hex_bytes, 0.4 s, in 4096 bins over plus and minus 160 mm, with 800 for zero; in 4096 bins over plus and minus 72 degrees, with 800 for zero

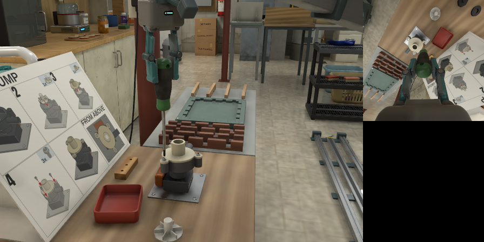R -36 140 638, 0 100 0, -84 0 -54, 32. Base. Camera 407, 0 35 94, 100 0 0

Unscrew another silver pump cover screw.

8017FE85E7F57FFAB1FF9800800800
